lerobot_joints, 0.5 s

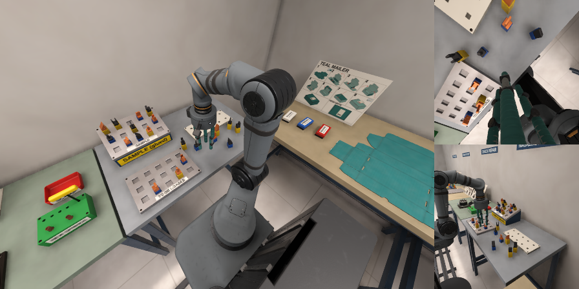R joints 62 -65 -4 116 -22 80 -11, 381 -125 138, 1 1 -100, -16 -99 -1, 41. Torso joints 701. Base. Camera 0 119 652, 51 -42 -75, -64 -77 0
{"j1.pos": 62.2, "j2.pos": -65.0, "j3.pos": -4.2, "j4.pos": 116.1, "j5.pos": -22.2, "j6.pos": 79.6, "j7.pos": -10.9, "grip.pos": 32, "t1.pos": 701.3, "forward.pos": 0.0, "left.pos": 0.0, "turn_left.pos": 0.0}

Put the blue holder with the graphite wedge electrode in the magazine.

{"j1.pos": 73.5, "j2.pos": -56.0, "j3.pos": 4.0, "j4.pos": 107.6, "j5.pos": -22.9, "j6.pos": 79.9, "j7.pos": -52.1, "grip.pos": 32, "t1.pos": 701.2, "forward.pos": 0.0, "left.pos": 0.0, "turn_left.pos": 0.0}
